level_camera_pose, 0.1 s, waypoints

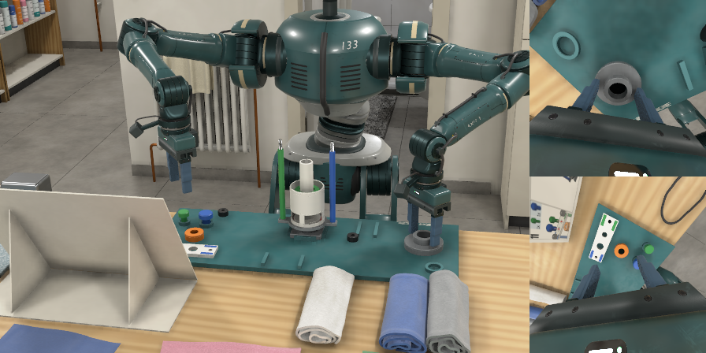R -216 721 1636, 0 100 -1, -45 1 89, 66. L 317 840 1572, 0 100 0, -49 0 87, 63. Base. Camera 886, -2 40 92, 100 4 0
R446680659500600499455501589066 L579710643500600500451500587063 B500500500

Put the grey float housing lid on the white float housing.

R446680659501600500455501589066 L579710643499600500451500587018
